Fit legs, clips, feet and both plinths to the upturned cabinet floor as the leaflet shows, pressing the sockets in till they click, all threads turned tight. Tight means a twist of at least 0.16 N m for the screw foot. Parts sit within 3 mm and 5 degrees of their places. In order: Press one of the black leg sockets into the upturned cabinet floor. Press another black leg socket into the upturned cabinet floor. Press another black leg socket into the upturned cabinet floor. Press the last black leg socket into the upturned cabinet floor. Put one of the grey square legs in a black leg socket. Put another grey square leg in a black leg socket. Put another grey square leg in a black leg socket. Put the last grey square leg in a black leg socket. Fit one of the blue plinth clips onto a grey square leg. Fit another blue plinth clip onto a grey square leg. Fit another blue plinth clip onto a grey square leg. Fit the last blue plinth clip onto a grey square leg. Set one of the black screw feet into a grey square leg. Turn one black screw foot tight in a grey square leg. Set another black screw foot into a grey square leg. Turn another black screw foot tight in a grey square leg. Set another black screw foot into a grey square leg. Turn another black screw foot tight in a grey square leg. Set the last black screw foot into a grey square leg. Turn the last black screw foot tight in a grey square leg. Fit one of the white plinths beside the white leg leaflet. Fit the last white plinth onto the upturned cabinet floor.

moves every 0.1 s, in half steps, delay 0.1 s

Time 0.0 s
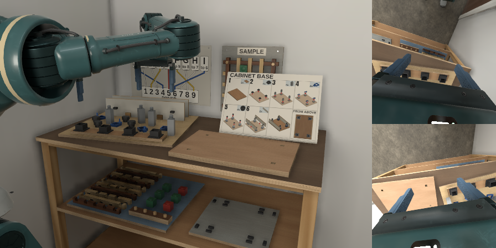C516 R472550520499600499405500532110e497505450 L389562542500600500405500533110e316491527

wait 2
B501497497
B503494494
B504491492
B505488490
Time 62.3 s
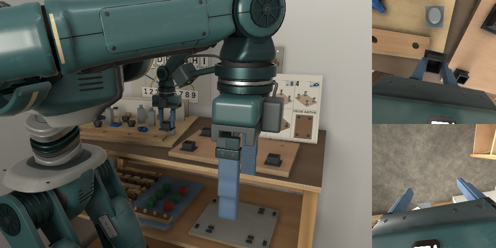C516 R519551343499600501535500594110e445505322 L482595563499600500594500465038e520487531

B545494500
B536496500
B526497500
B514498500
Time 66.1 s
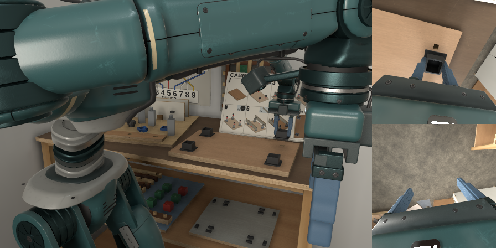C516 R537550333499600501536500593110e466505310 L591597543500600500590500457038e553507489

hold
hold
L506508515
L514520529
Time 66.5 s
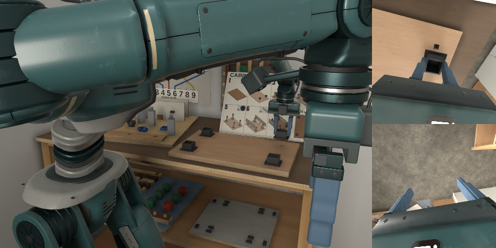C516 R537550333499600501535500593110e466505310 L591597543500600500590500457038e553506489

L513530532500498500500
L510534525502498499500
L507528513
L502518503
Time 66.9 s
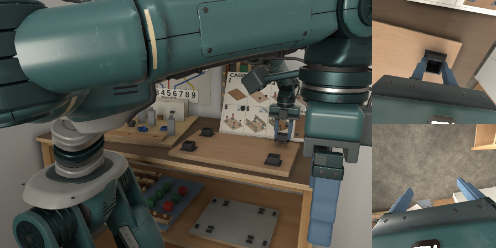C516 R537550333499600501535500593110e466505310 L594603549500600500591500458038e553513496

L500512500
L500512500
L500512500
L498514501
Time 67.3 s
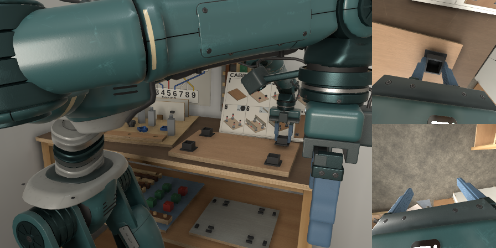C516 R537550333499600501536500593110e466505310 L594606549500600500591500458038e553516497

hold
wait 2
L498514501
L498520501
L498522501
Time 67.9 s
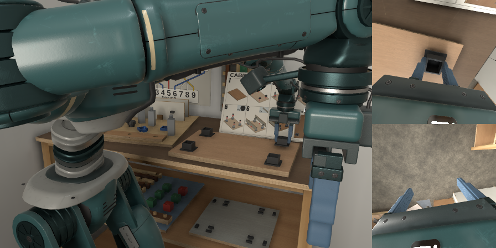C516 R536551333499600501535500593110e466505310 L594606549501600500591500458038e552517497

L498524501
L498524501
hold
hold
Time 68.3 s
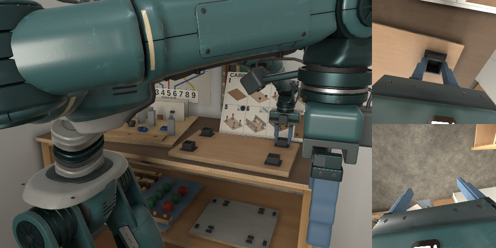C516 R536551333500600501535500593110e466505310 L594608549501600500591500458038e552518497

hold
L498508501
L498498501
hold
L498496501
hold
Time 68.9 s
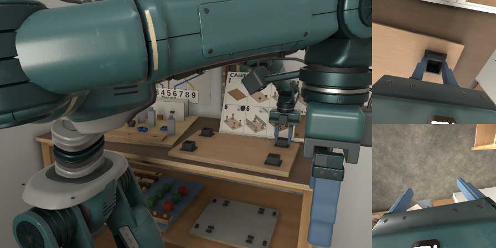C516 R537551333499600501535500593110e466505310 L594608549501600500591500458038e552517497

hold
L500500500500500500500
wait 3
L498498501500500500514
L498496501
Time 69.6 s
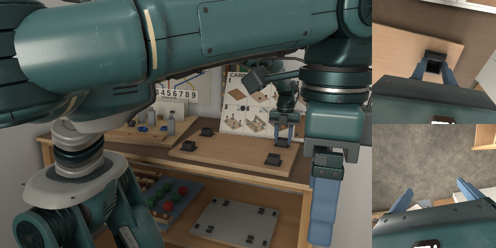C516 R537550333499600501535500593110e466505310 L594608549501600500591500458038e552517497

L497496502501500502500
L498498501
L500500500
hold
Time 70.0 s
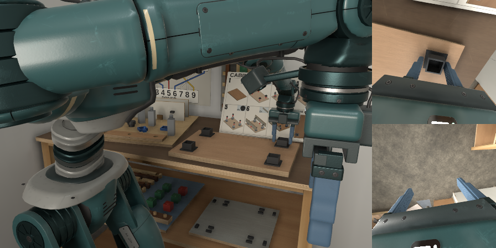C516 R537550333499600501535500593110e466505310 L594607549500600501591500458052e552517497

hold
L500474500
L494450502500500500496
L465436510500498500500
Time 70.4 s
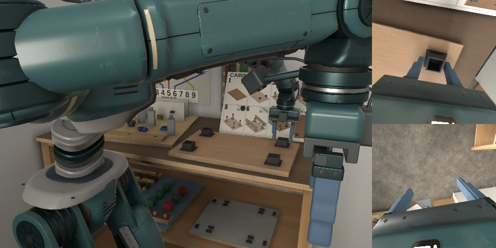C516 R537550333499600500535500593110e466505310 L594603549500600501591500458052e553516496

L432438522498496501500
L405452532498494501500
L389468538500490500500
L380478539500490500500
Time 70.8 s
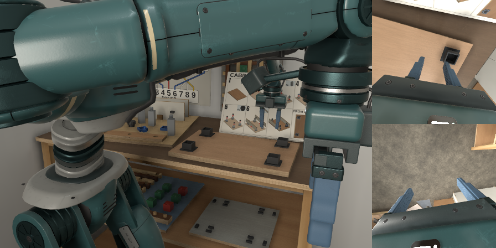C516 R537550333499600501536500593110e466505310 L578592555500600500592500461048e552502494

L379482541498490501500
L379484541498490501500
L379484541500490500500
L380484539501490502500
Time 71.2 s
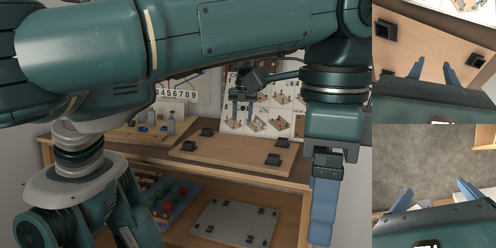C516 R537550333499600501535500593110e466505310 L552588563500600500595500468048e549493500

L380484539501490502500
L380484539498490501500
L380484540498488501500
L379482541500488500500
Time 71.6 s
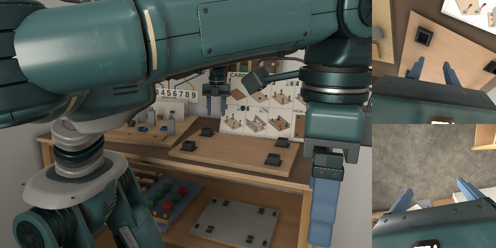C516 R537550333499600501535500593110e466505310 L527584572500600500597500475048e544487511

L379482541501490502500
L380486539501490502500
L380490539500490500500
L389500538500492500500
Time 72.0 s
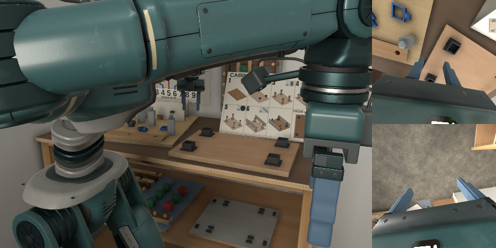C516 R537551333499600501536500593110e466505310 L501581580500600500599500483048e537487525

L401510534500494500500
L432522522501496502500
L464526511
L486518505
